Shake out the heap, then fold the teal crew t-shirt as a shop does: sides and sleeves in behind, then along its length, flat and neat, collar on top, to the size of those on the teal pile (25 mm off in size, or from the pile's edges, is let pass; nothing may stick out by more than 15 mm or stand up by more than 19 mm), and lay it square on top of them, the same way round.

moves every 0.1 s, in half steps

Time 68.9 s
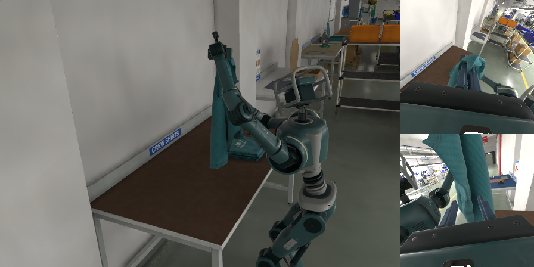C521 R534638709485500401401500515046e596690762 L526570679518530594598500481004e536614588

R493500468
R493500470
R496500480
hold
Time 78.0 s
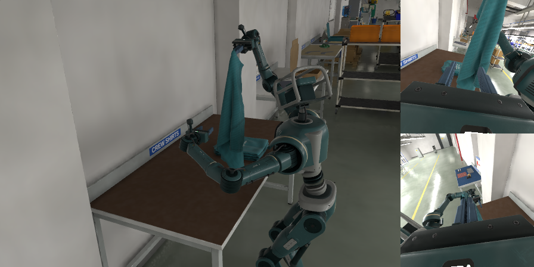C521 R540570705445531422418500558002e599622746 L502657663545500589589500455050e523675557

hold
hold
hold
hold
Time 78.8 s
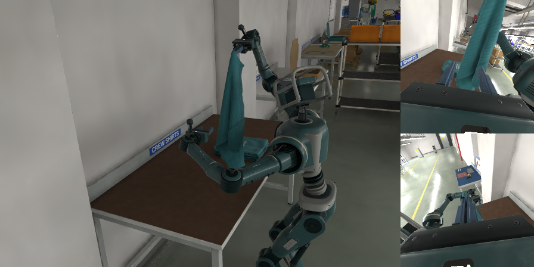C521 R540570705445531422418500558002e599622747 L502657663545500589589500455050e523675557

hold
hold
hold
hold
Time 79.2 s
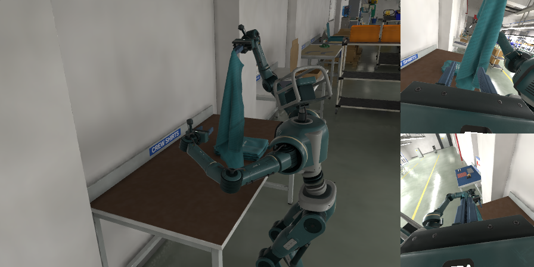C521 R540570705445531422418500558002e599622747 L502657663545500589589500455050e523675557

hold
R492498500500512500500
R483498501499524502500
R480500502499530502500
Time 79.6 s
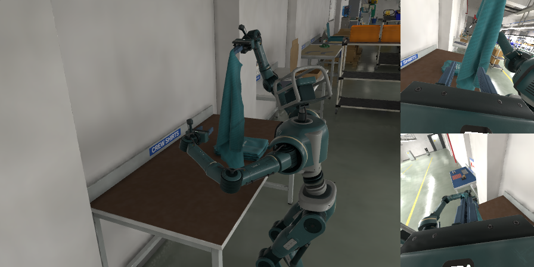C521 R537570705437531429425500566002e600622747 L502657663545500589589500455050e523675557

R482500505497530501500
R482498503498530499500
R482498503500530500500
R482498503500530500500
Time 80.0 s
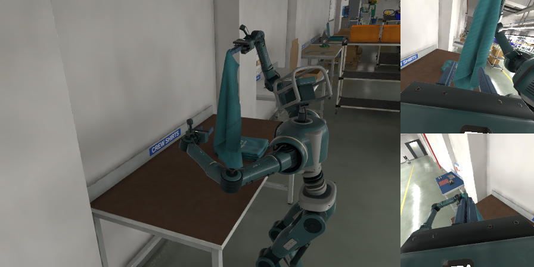C521 R534570706424531442439500579002e603622749 L502657663545500589589500455050e523675557

R482500505499532502500
R482500505499532502500
R482498503500530500500
R484498503500528500500
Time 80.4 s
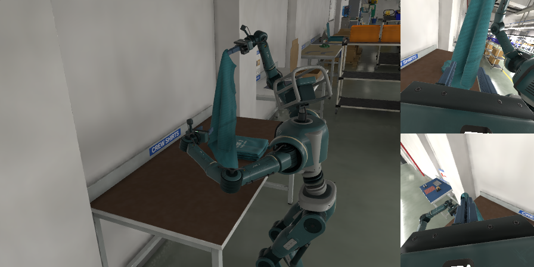C521 R530570707412531463461500592002e606620749 L502657663545500589589500455050e523675557

R484500503499530502500
R484500505499530502500
R484500505500530500500
R486498504500530500500
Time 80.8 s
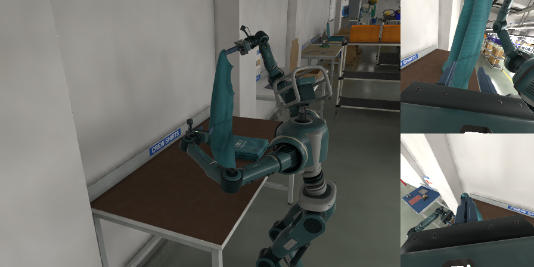C521 R527570708407530480479500598002e607617747 L502657663545500589589500455050e523675557

R486498504500530500500
R489500503499530502500
R489500503499530502500
R489500501500530500500
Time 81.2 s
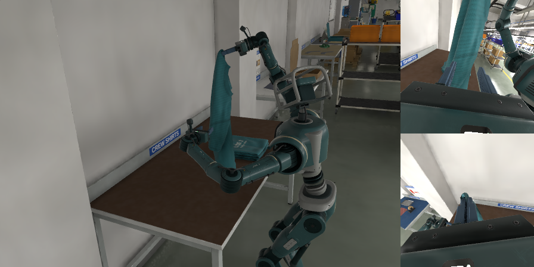C521 R524570708405530501501500600002e608613742 L502657663545500589589500455050e523675557

R491498501500532500500
R492500500500532500500
R494500500500530500500
R494500500499530502500
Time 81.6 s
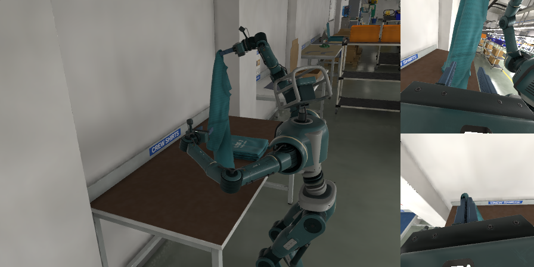C521 R522570708408530525526500597002e607608734 L502657663545500589589500455050e523675557

R494498500499530502500
R492498500500532500500
R492500500500532500500
R492500500500530500500
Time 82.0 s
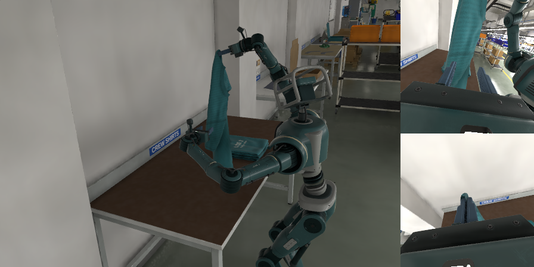C521 R520570708416530545548501588003e605605724 L502657663545500589589500455050e523675557

R496500501502530501500
R496500501502530501500
R494500498500530500500
R494498498500530500500
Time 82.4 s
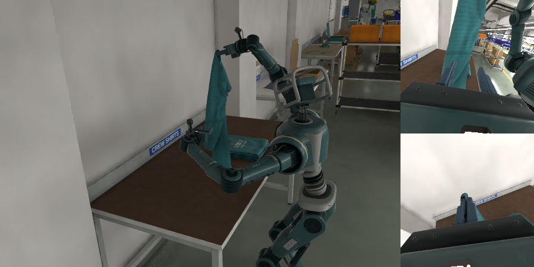C521 R519570709426530561564500577003e602603712 L502657663545500589589500455050e523675557

R497500497500528500500
R498500499501518503500
hold
R501498503500502500500
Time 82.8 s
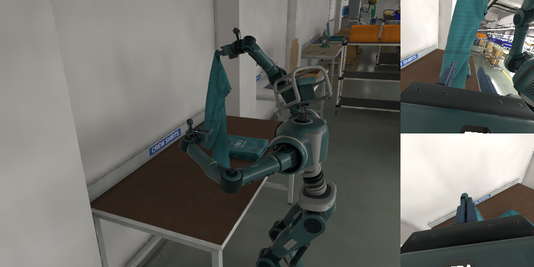C521 R519570709435529570574500568003e599604704 L502657663545500589589500455050e523675557

hold
hold
hold
hold
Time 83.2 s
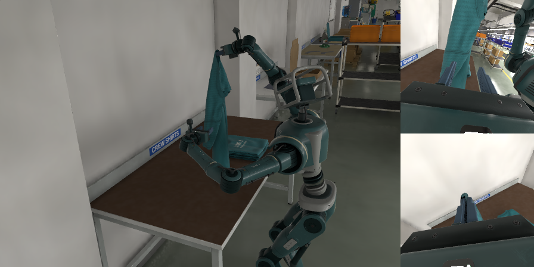C521 R519570708436530570574500568003e599604703 L502657663545500589589500455050e524675557

R500500500
hold
hold
hold
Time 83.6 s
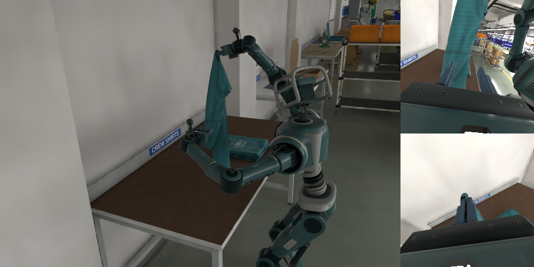C521 R519570708435530570574500568003e599604703 L502657663545500589589500455050e523675557

hold
hold
hold
hold
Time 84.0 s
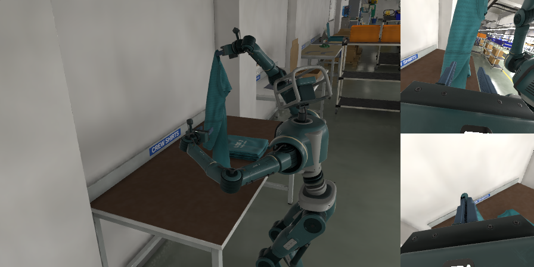C521 R519570708435530570574500568003e599604703 L502657663545500589589500455050e523675557

hold
hold
hold
hold
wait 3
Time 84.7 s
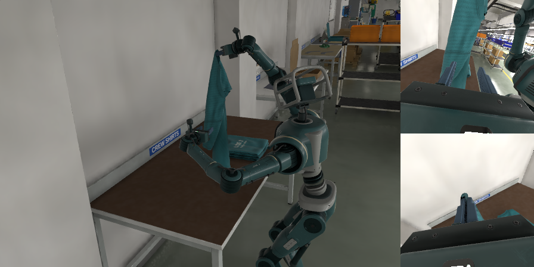C521 R519570708435530570574500568003e599604703 L502657663545500589589500455050e523675557

hold
hold
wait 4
Re501494511 Le501496498
R500500500e502486520 Le503490497
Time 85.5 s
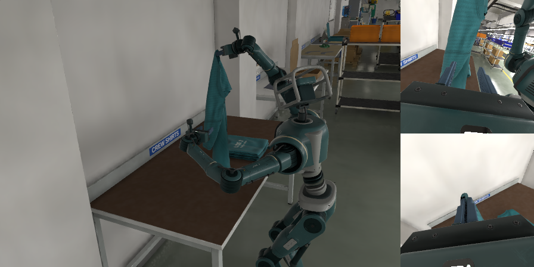C521 R519570708435530570574500568003e599604704 L502657663545500589589500455050e524675557

Re502480526 L500502500e503486497
Re503478530 Le503484497
Re502474532 Le503482497
R500502500e502470534 Le503478497
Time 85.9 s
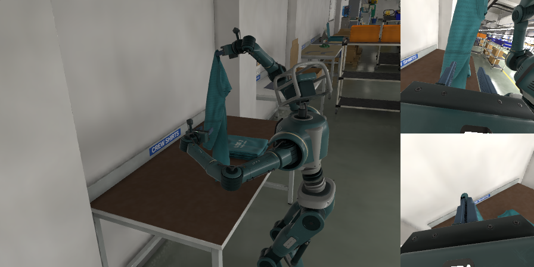C521 R519570708435530570574500568003e600599710 L502657663545500589589500455050e524671556

Re502468534 Le503474497
R502500501e500466534 Le503472497
Re498466533 Le503472497
Re499466531 Le503472497
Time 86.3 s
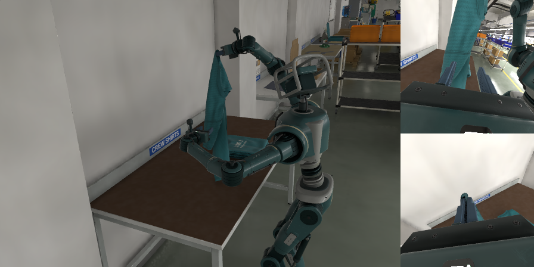C521 R519570708435530570573500568003e600591717 L502657663545500589589500455050e525666555

Re498466527 Le503470499
R499500502e499468525 Le503472499
Re497470522 L500500500e502474501
Re497472518 Le502476501
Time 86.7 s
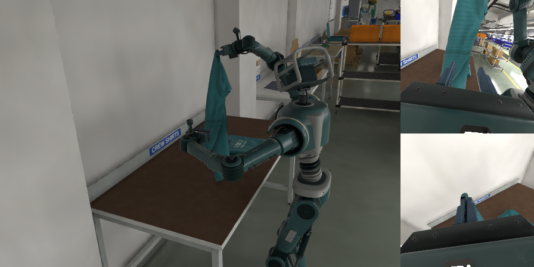C521 R519570708435530570573500568003e599584722 L502657663545500590590500455050e525660555

R500498500e497474516 Le502478501
Re498480512 Le502482501
Re498484508 L500498500e500486500
Le499490502
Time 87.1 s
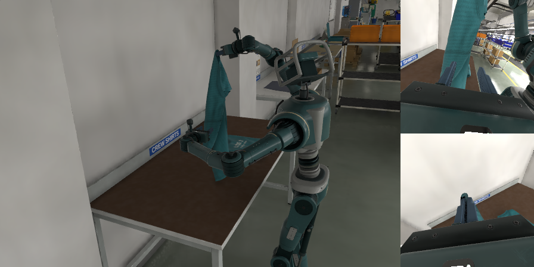C521 R519570708435530570573500568003e599580725 L502657663545500590590500455050e526656555

R500498500
hold
hold
hold
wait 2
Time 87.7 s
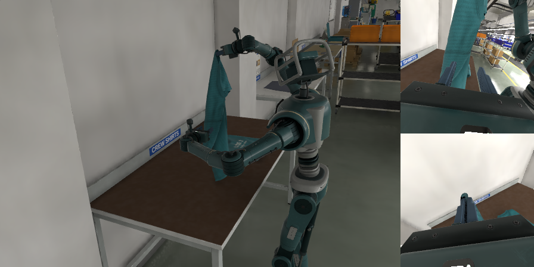C521 R519570708435530570574500568003e599579725 L502657663545500589589500455050e526655556

R498498508503506503500 L505500510500490500500
R493498515503512503500e500492485 L509500519500480500500
R491498516504514501500e502490480 L512500523500476500500
R491498514504514501500e500492479 L510500522500478500500
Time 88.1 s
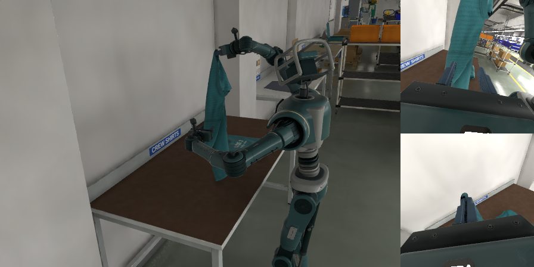C521 R518570711439529574577500564003e599578723 L503657666536500593593500464050e528655553

R491498516505514504500e498494480 L510500522500478500500
R490498518505514504500e498496480 L508500521500476500500
R491498516504514501500e493500481 L510500522500476500500
R491498516504514501500 L510500522500478500500
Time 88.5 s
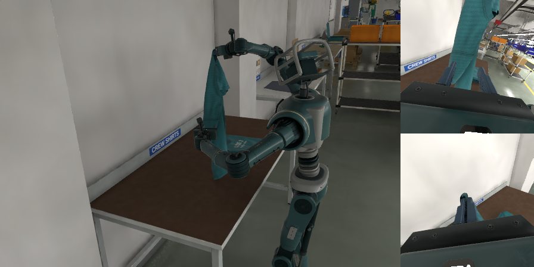C521 R516570714446525581583499555003e598577719 L505657670520500598598500480050e530654550

R489500515504514501500 L510500522500478500500
R488500517503514503500 L508502521500476500503
R491498516505514504500 L509502519500476500500
R493498517505514504500 L510500520500478500500
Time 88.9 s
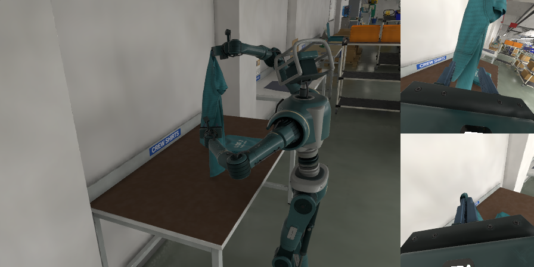C521 R513570718456522587589499545003e594579715 L507657675500500600600500500053e531655549

R491498516504512501500 L510500520500478500500
R491498516504512501500 L510500522500478500500
R491498516504514501500 L510500522502478501500
R491500514505514504500 L510500520502478501500
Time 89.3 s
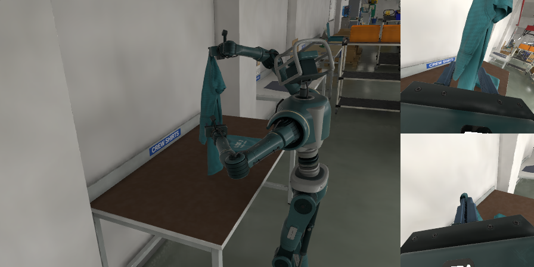C521 R512569721463519591593499538003e591581711 L509657679486500599599500514053e529656551

R491500516505514504500 L509502519500476500500
R491498516504514501500 L509500519500476500500
R491498516504514501500 L509500519500476500500
R491498514504512501500 L509502518500478500500
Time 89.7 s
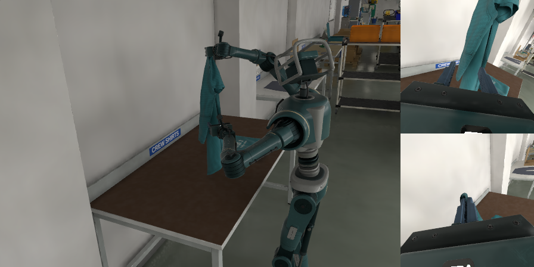C521 R510569725473517595596500528002e587584707 L511657684469500595595500531053e526658557

R496498507503508503500
R499498502 L501500503500496500500
hold
hold
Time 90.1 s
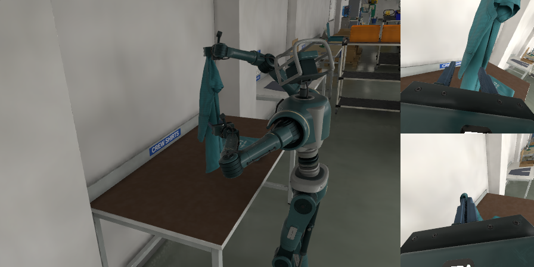C521 R509569726477514596597501523002e585585705 L512658685462500592592500538053e524659560

hold
hold
hold
hold
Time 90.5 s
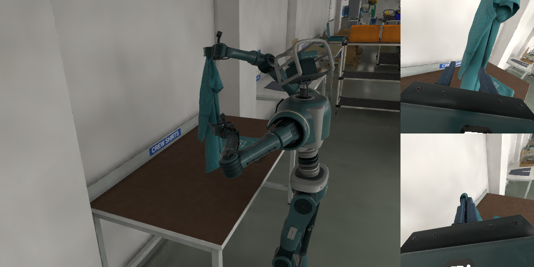C521 R509569726477515596597501523002e585585705 L512657685462500593593500538053e524659560

R500500500
hold
hold
hold
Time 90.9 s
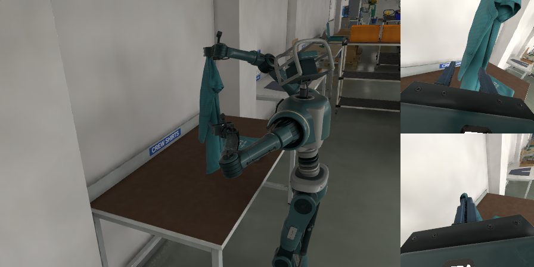C521 R509569726477515596597501523002e585585705 L512657685462500593593500538053e524659560

hold
hold
hold
hold
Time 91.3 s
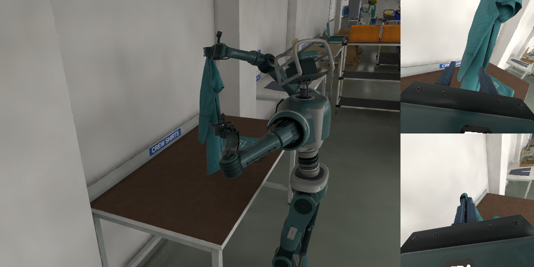C521 R509569726477515596597501523002e585585705 L512657685462500593593500538053e524659560

hold
hold
hold
hold
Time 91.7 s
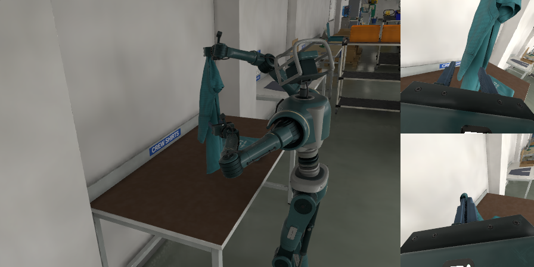C521 R509569726477515596597501523002e585585705 L512657685462500593593500538053e524659560

hold
hold
hold
hold
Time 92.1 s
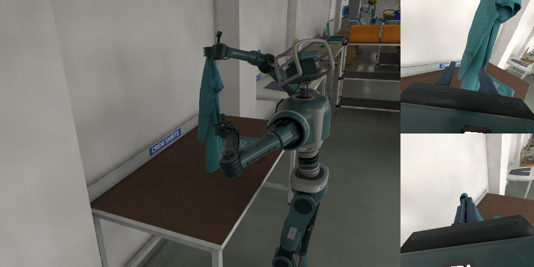C521 R509569726477515596597501523002e585585705 L512657685462500593593500538053e524659560

hold
hold
hold
hold
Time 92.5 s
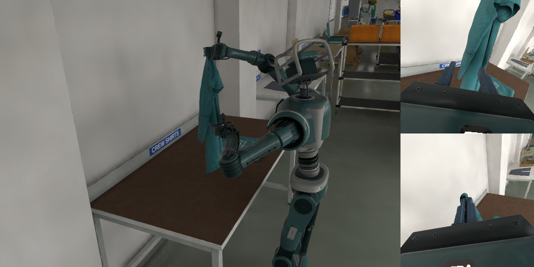C521 R509569726477515596597501523002e585585705 L512657685462500593593500538053e524659560

hold
hold
hold
hold
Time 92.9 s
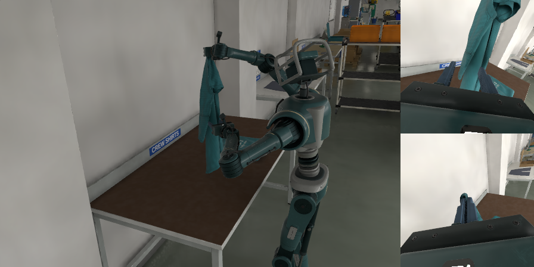C521 R509569726477515596597501523002e585585705 L512657685462500593593500538053e524659560

hold
hold
hold
L498500520500492500500
L494498538500484500497
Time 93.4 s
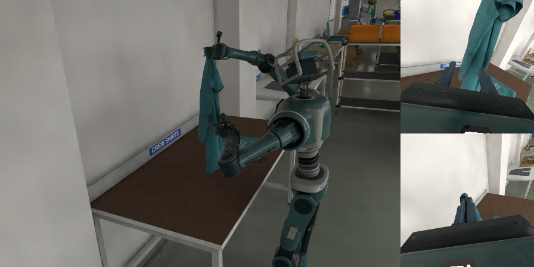C521 R509569726477514596597501523002e585585705 L512657688459500591591500541053e523660562

L491498548500482500500
L490498545500482500500
L493498544500480500500
L493498544500480500500
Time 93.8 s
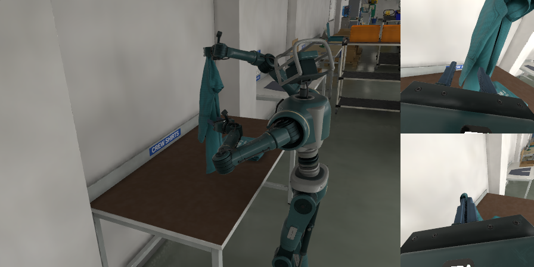C521 R509569726477515596597501523002e585585705 L510657697448500585585500552050e518664578

L493498544500482500500
L491498543500482500496
L493498544500482500500
L493498542500482500500
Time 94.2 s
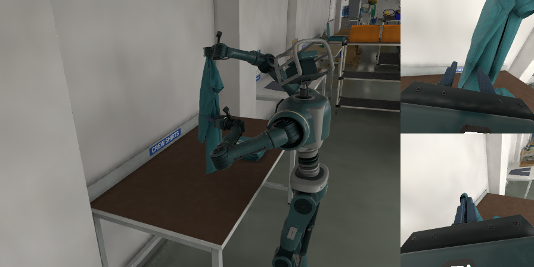C521 R509569726477515596597501523002e585585705 L509657706437500578578500563046e516667594

L496500526
L500500508500496500500
hold
hold
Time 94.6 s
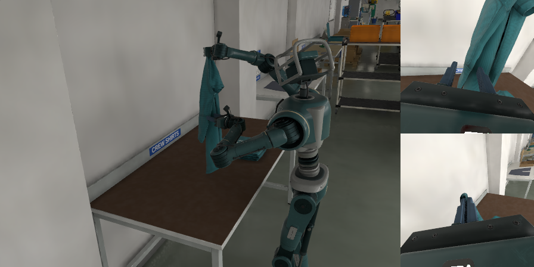C521 R509569726477514596597501523002e585585705 L508657709433500574574500567046e517668600

hold
hold
hold
hold
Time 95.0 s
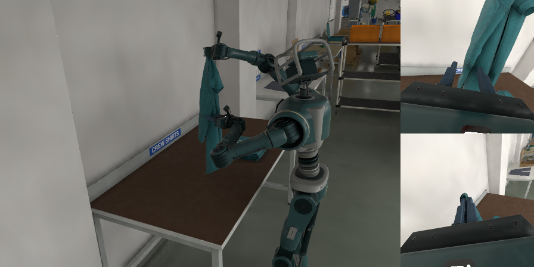C521 R509569726477515596597501523002e585585705 L508657709433500574574500567046e517668600

hold
hold
hold
hold
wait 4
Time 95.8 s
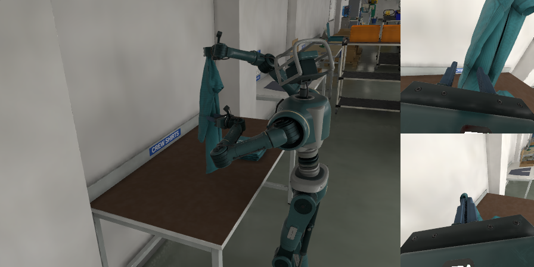C521 R509569726477515596597501523002e585585705 L508657709433500574574500567046e517668599

L491500510500500500497
L481500521
L475500526500500500497
L476500524500500500495
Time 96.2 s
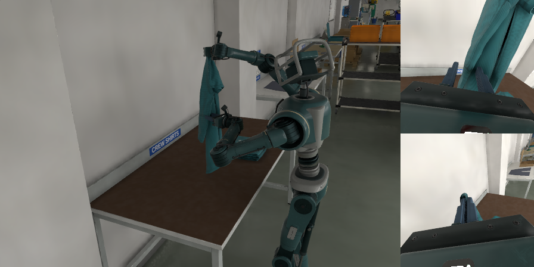C521 R509569726477515596597501523002e585585705 L505657713433500574574500567041e516668602

L476500524
L478500523
L486500512
hold
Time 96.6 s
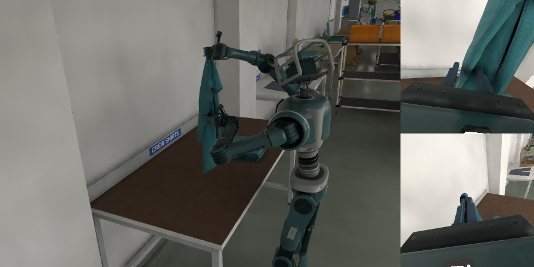C521 R509569726477515596597501523002e585585705 L500657717433500574574500567038e516667605

L500498500
L502498501500500500487
hold
L500500500
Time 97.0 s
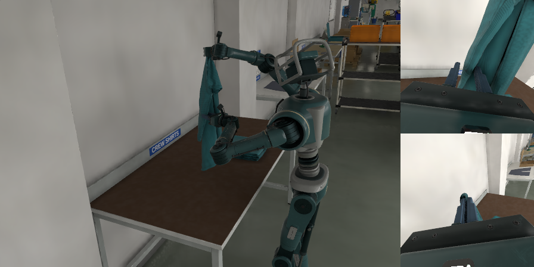C521 R509569726477515596597501523002e585585705 L500657717433500574574500567030e516667605

hold
L500500500500500500488
hold
hold
